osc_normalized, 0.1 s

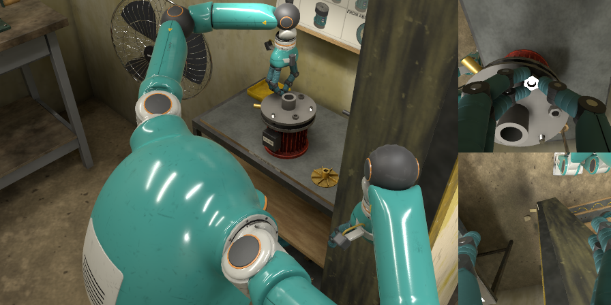R 182 -344 301, 0 0 -100, 0 100 0, 126, tips 0 -75 146, 12 74 147, -12 74 147. L 501 320 178, -1 0 -100, 100 2 -1, 7, tips 0 12 145, 12 -13 146, -12 -12 146. Base. Camera -272 -660 1024, 38 64 -66, 85 -53 -3

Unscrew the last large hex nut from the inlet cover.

[0.000, 0.000, 0.000, 0.000, 0.000, 0.000, -1.00, 0.000, 0.000, 0.000, 0.000, 0.000, 0.000, 0.000, 0.000, 0.000, 0.002, 0.004, 0.000, 0.003, -0.013, 0.323, 1.00, 0.000, 0.000, 0.000, 0.000, 0.000, 0.000, 0.000, 0.000, 0.000, 0.000, 0.000, 0.000]
